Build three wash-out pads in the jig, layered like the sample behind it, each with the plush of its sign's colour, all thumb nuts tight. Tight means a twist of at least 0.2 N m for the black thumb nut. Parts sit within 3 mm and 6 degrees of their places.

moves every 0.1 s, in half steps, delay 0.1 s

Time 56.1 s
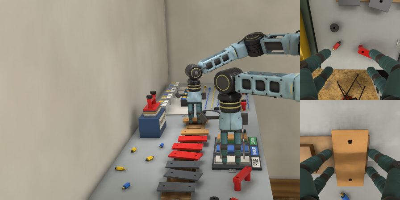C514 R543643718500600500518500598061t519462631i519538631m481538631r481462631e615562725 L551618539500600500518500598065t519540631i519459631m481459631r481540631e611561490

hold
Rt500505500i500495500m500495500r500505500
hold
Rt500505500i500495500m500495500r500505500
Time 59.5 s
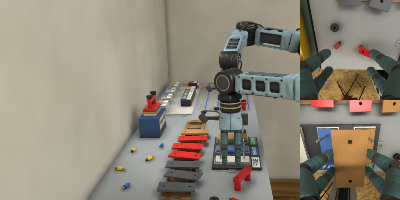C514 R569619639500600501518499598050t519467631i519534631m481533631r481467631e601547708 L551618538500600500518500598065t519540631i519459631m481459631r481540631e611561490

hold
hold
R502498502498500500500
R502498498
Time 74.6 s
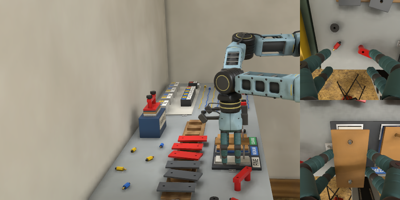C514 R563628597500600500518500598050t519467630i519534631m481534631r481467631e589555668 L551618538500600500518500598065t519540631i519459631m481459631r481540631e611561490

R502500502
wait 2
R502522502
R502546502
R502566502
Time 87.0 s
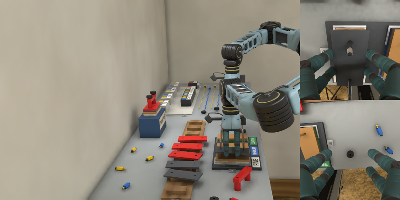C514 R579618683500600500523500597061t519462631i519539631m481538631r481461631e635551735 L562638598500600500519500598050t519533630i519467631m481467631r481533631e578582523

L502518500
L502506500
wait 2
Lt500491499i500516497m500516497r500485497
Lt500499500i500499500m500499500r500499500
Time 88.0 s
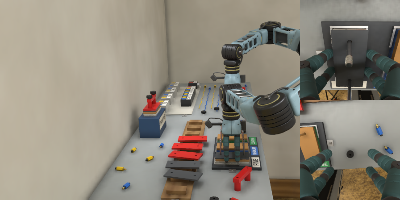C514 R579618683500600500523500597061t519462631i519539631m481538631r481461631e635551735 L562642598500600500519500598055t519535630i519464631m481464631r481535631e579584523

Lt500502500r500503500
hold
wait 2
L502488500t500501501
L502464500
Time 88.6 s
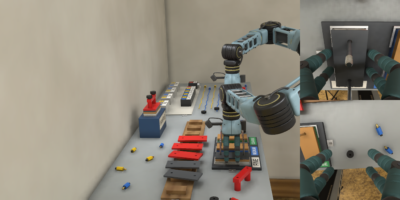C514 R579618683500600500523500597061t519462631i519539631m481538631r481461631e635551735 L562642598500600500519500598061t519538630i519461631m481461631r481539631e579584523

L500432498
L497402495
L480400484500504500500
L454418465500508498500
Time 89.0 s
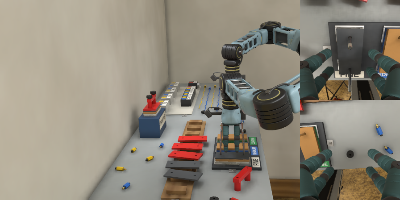C514 R579618683500600500523500597061t519462631i519539631m481538631r481461631e635551735 L562629598499600500519500598062t519539631i519461631m481461631r481539631e578581523

L425448446500512498500
L406474434500514498500
L399490429500514500500
L397498428500514502500
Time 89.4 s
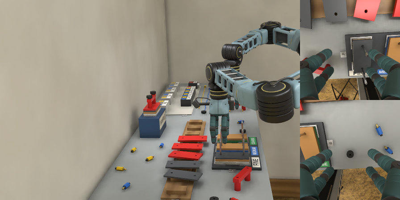C514 R579618683500600500523500597061t519462631i519539631m481538631r481461631e635551735 L549621589501600500526499597062t519539631i519461631m481461631r481539631e578575519

L399502429500514502500
L399506427498516502500
L401516429498516502500
L402528433498514502500
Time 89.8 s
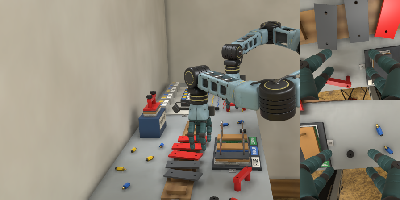C514 R580618683500600500523500597061t519462631i519539631m481538631r481461631e635551735 L531621577501600500534499594062t519539631i519461631m481461631r481539631e579573517

L419540443498512502500
L445550460498508502500
L471544478
L490528490
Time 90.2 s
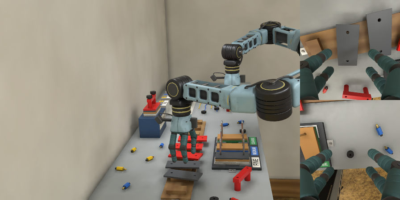C514 R579618683500600500523500597061t519462631i519539631m481538631r481461631e635551735 L518628568501600500540499591062t519539631i519461631m481461631r481539631e577573519

hold
hold
hold
L502518502
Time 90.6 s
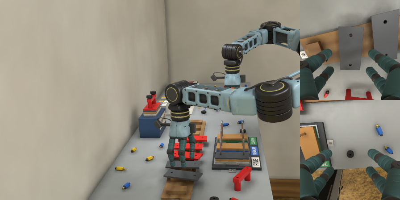C514 R580618683500600500523500597061t519462631i519539631m481538631r481461631e635551735 L517631567500600500541500591062t519539631i519461631m481461631r481539631e577574520

L502538502
L502556502
L500560500
L502552500
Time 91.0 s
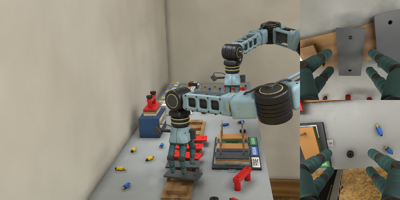C514 R579618683500600500523500597061t519462631i519539631m481538631r481461631e635551735 L517637567500600500541500591062t519539631i519461631m481461631r481539631e578576520

L502538500500502502500
L502520500
L502508500
hold
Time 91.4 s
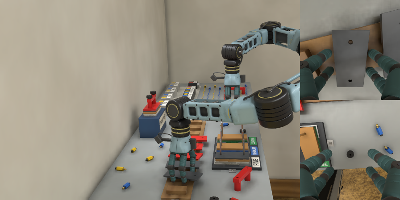C514 R579618683500600500523500597061t519462631i519539631m481538631r481461631e635551735 L517644567500600500541500591062t519539631i519461631m481461631r481539631e578579521

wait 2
Lt500495500i500505500m500505500r500495500
hold
Lm500505500r500495500
Lt500500499i500505500m500505500r500499500
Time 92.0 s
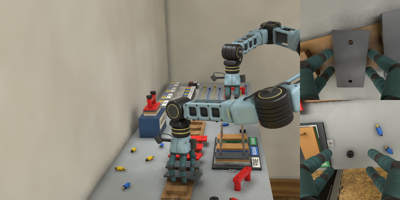C514 R579618683500600500523500597061t519462631i519539631m481538631r481461631e635551735 L517644567500600500541500591056t519536631i519464631m481464631r481536631e578579521

Lt500499500i500501500m500501500
Lt500492498i500512498m500512498r500488498
Lt500483497i500522495m500522495r500476495
Lt500478495i500531491m500531491r500468491
Lt500480495
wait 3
L504484501
L505460503
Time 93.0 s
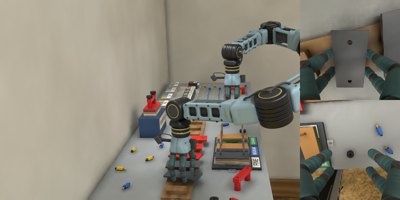C514 R579618683500600500523500597061t519462631i519539631m481538631r481461631e635551735 L517644567500600500541500591050t519533630i519467631m481467631r481533631e578579521

L512428510500498500500
L525404521500496500500
L545396538500494500500
L562406554500490500500
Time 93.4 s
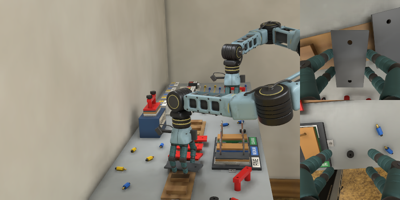C514 R579618683500600500523500597061t519462631i519539631m481538631r481461631e635551735 L518635569500600500541500591050t519533630i519467631m481467631r481533631e578576520

L577428568500488500500
L590454577500488498500
L595472584502488498500
L598486586502486498500
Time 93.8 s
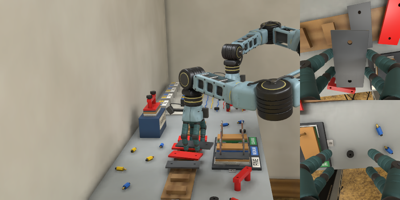C514 R579618683500600500523500597061t519462631i519539631m481538631r481461631e635551735 L530621579499600500535501594050t519533630i519467631m481467631r481533631e578573519

L598494588500486498500
L598498588500486500500e482510539
L600498587500486500500e479510547
L600498585502486500500e479512555
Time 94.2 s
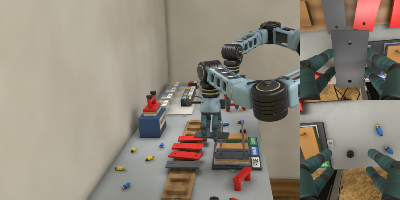C514 R579618683500600500523500597061t519462631i519539631m481538631r481461631e635551735 L546620594499600500527501596050t519533630i519467631m481467631r481533631e575575524

L590498577502488498500e481514555
L575498564502490498500
L552498544
L529498522
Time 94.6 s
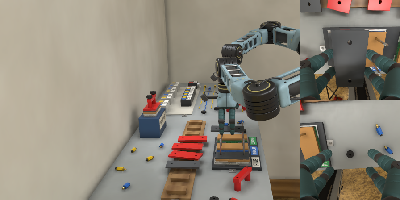C514 R580618683500600500523500597061t519462631i519539631m481538631r481461631e635551735 L562620608499600500520500598050t519533630i519467631m481467631r481533631e572577533

L511498506500498500500
hold
hold
L502498498502500500500
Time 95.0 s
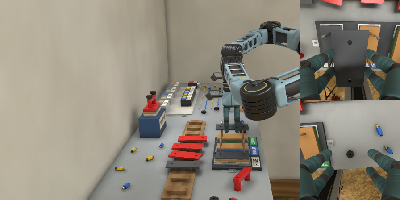C514 R579618683500600500523500597061t519462631i519539631m481538631r481461631e635551735 L565620611500600500518500598050t519533630i519467631m481467631r481533631e571577536

hold
hold
hold
L502496500
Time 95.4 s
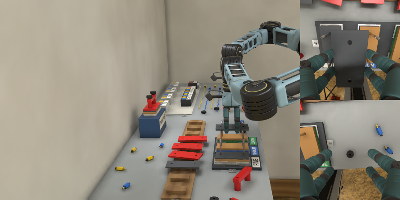C514 R579618683500600500523500597061t519462631i519539631m481538631r481461631e635551735 L565620611500600500518500598050t519533630i519467631m481467631r481533631e571577535

L503496504
L508498527
L511500551
L515502570500502500500
L515506572
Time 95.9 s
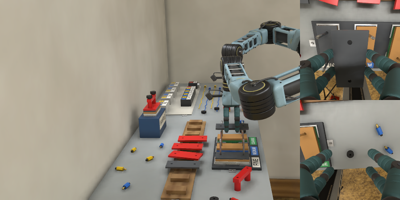C514 R579618683500600500523500597061t519462631i519539631m481538631r481461631e635551735 L566620615500600500518500598050t519533630i519467631m481467631r481533631e570578539

L513510550
L507514525
L503516504
L502518498
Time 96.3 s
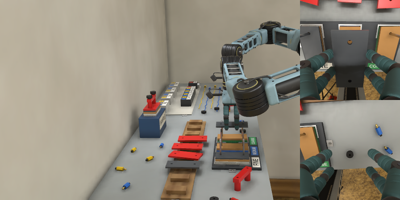C514 R579618684500600500523500597061t519462631i519539631m481538631r481461631e635551735 L567622625500600500519500598050t519533630i519467631m481467631r481533631e569579549

L501518496
L502516498
L502510498
hold
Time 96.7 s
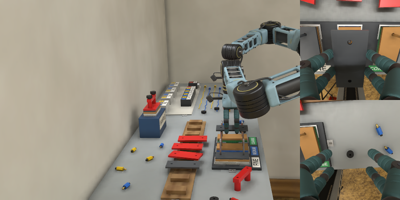C514 R579618683500600500523500597061t519462631i519539631m481538631r481461631e635551735 L567626625500600500519500598050t519533630i519467631m481467631r481533631e569580548

Lt500482496i500531490m500531490
hold
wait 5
L501502496
L501506496498500500500
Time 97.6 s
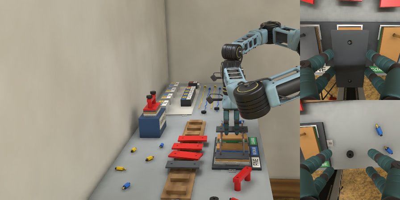C514 R579618683500600500523500597061t519462631i519539631m481538631r481461631e635551735 L567626625500600500519500598050t519533630i519467631m481467631r481533631e570580548

L501510496
L502510498
hold
L504502497
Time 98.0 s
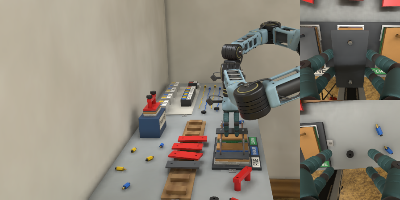C514 R580618683500600500523500597061t519462631i519539631m481538631r481461631e635551735 L567628624500600499519501598050t519533630i519467631m481467631r481533631e570581548

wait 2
L504498499
L504494499
L504498499
L502502498
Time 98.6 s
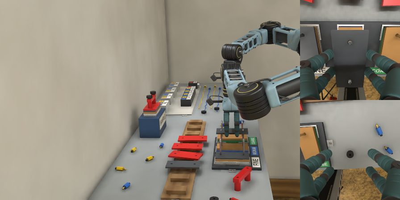C514 R579618683500600500523500597061t519462631i519539631m481538631r481461631e635551735 L567628624500600499519501598050t519533630i519467631m481467631r481533631e570581549

hold
hold
hold
L502518500
L502540500
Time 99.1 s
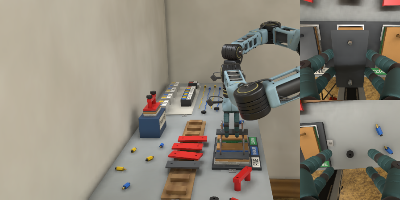C514 R579618683500600500523500597061t519462631i519539631m481538631r481461631e635551735 L567629624500600499519501598050t519533630i519467631m481467631r481533631e570581548

L504558497
L504558497
L501546496
L502534498
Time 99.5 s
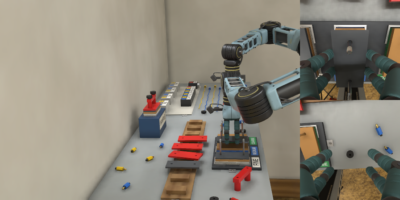C514 R579618683500600500523500597061t519462631i519539631m481538631r481461631e635551735 L567637624500600499519501598050t519533630i519467631m481467631r481533631e571584548

L502518498
hold
hold
L502502498t500487498i500523494m500523494r500477494
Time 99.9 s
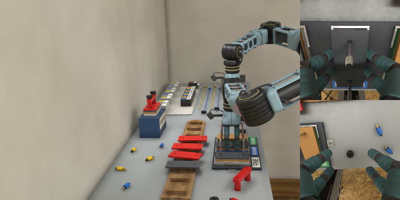C514 R580618683500600500523500597061t519462631i519539631m481538631r481461631e635551735 L567642624500600499519501598050t519533630i519467631m481467631r481533631e572586548

Lt500495500i500508499m500508499r500492499
Lt500501500i500499500m500499500r500501500
Lt500503500i500497500m500497500r500503500
Lt500505500i500495500m500495500r500505500
hold
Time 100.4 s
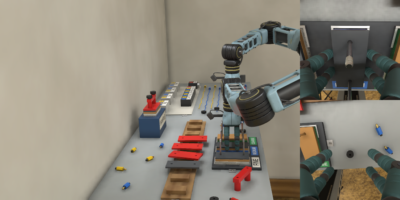C514 R580618683500600500523500597061t519462631i519539631m481538631r481461631e635551735 L567642624500600499519501598054t519535631i519465631m481465631r481535631e572586548

hold
hold
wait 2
L502494498
L502470498
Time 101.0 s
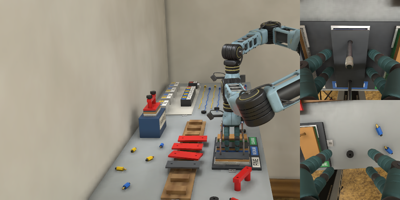C514 R580618683500600500523500597061t519462631i519539631m481538631r481461631e635551735 L567642624500600499519501598061t519538631i519461631m481461631r481539631e572586548

L502440498
L494406493
L482388483
L456398464
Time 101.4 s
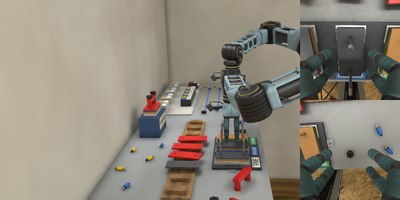C514 R580618683500600500523500597061t519462631i519539631m481538631r481461631e635551735 L567631624500600500519500598061t519539631i519461631m481461631r481539631e571583548

L429420445
L408454429
L395478420
L393494416
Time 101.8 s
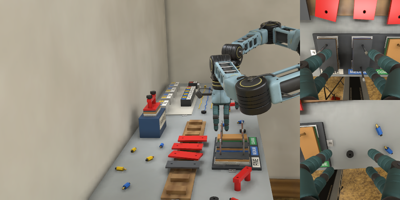C514 R580618683500600500523500597061t519462631i519539631m481538631r481461631e635551735 L555618615500600500519500598061t519539631i519461631m481461631r481539631e569575542

L391498417
L393504418
L393510418
L397528419
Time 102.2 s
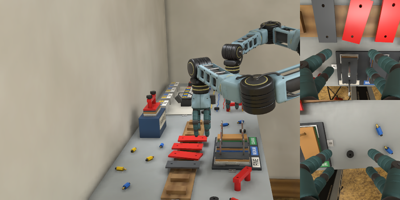C514 R580618683500600500523500597061t519462631i519539631m481538631r481461631e635551735 L535619601501600500519500598061t519539631i519461631m481461631r481539631e570573534

L405544428
L431560445
L458562466
L482544483
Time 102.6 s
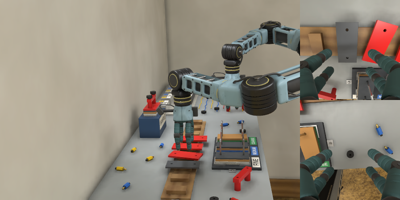C514 R579618683500600500523500597061t519462631i519539631m481538631r481461631e635551735 L520626590501600500519500598061t519539631i519461631m481461631r481539631e571573533

hold
L502506500500498502500
hold
L502500500
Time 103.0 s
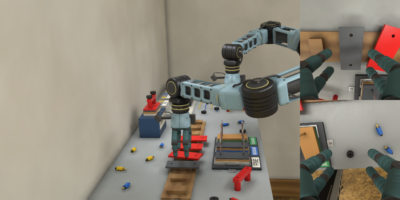C514 R580618683500600500523500597061t519462631i519539631m481538631r481461631e635551735 L518630588500600500518500598061t519539631i519461631m481461631r481539631e571575533

L502502500
L502518500
L502536502
L500554502
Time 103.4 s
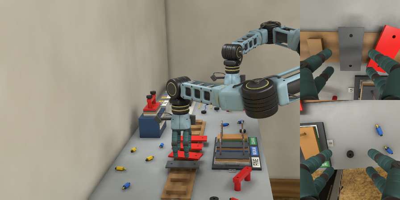C514 R579618683500600500523500597061t519462631i519539631m481538631r481461631e635551735 L518632588500600500518500598061t519539631i519461631m481461631r481539631e571575533

L500558500
L502552500
L504538499
L502520500
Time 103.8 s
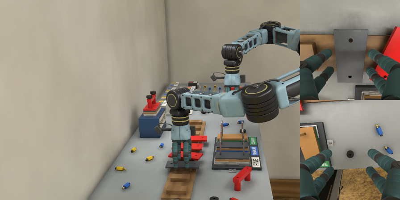C514 R579618683500600500523500597061t519462631i519539631m481538631r481461631e635551735 L518642589500600500518500598061t519539631i519461631m481461631r481539631e572579534

L502508500
hold
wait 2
Lt500495500i500505500m500505500r500495500
hold
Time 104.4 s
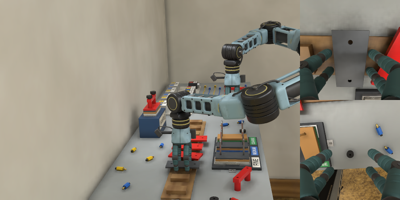C514 R579618683500600500523500597061t519462631i519539631m481538631r481461631e635551735 L518644589500600500518500598061t519539631i519461631m481461631r481539631e572580535

Lt500495500i500505500m500505500r500495500
Lt500500501i500505500m500505500r500495500
Lt500499500i500501500m500501500r500499500
Lt500492498i500512498m500512498r500488498
Lt500483496i500523495m500523495r500477495
Lt500479495i500531491m500531491r500469491
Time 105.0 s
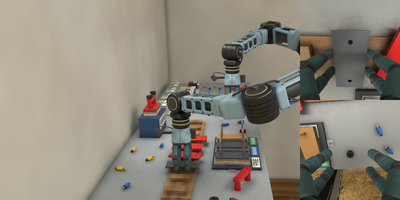C514 R579618683500600500523500597061t519462631i519539631m481538631r481461631e635551735 L518644589500600500518500598052t519534631i519466631m481466631r481534631e572580535

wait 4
L504484497
L504456499
L512422499
L527392501
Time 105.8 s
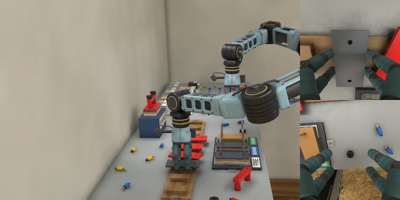C514 R579618683500600500523500597061t519462631i519539631m481538631r481461631e635551735 L518642589500600500518500598050t519533630i519467631m481467631r481533631e572579534

L549384502
L572390503
L597412504
L614436507
